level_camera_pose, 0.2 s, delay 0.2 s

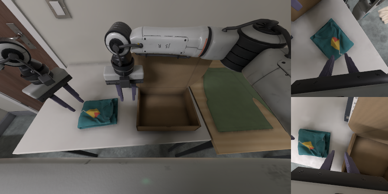R -83 373 263, -7 100 1, 99 7 14, 42. L -331 398 240, 10 99 -3, -41 2 -91, 42. Base. Head 0 54. Camera 489, 0 81 58, 100 0 0
R479593316493600501599507514042 L417599310510599497459502409042 B500500500 E500500

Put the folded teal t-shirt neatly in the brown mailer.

R469596316493600500599507514042 L417603310512599499435506424042 E499499
